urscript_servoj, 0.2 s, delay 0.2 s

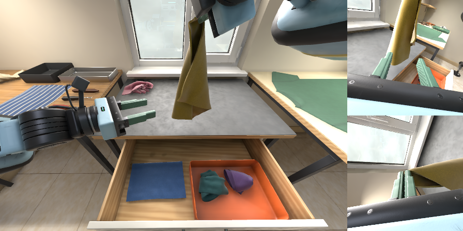R joints 140 23 -63 111 -136 99 133, 585 -65 600, 94 9 -34, -27 -43 -86, 2. L joints 112 62 -76 134 46 -18 -139, 501 77 398, 51 -85 -15, -86 -52 0, 53. Torso joints 258. Base. Head 0 43. Camera 241 0 610, 73 0 -68, 0 -100 0
servoj([2.4448, 0.4071, -1.0964, 1.9288, -2.3773, 1.7214, 2.3219]) # right
rq_move(249) # right
servoj([1.9521, 1.0855, -1.3343, 2.3384, 0.7994, -0.3202, -2.4317]) # left
rq_move(132) # left
set_torso([0.258])
set_base([0.000, 0.000, 0.0000])
set_head([-0.0010, 0.7503])

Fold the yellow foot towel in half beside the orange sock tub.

servoj([2.4443, 0.4071, -1.0957, 1.9291, -2.3778, 1.7211, 2.3238]) # right
rq_move(253) # right
servoj([2.1273, 0.9633, -1.4102, 2.2864, 0.9765, -0.4327, -2.4884]) # left
rq_move(139) # left
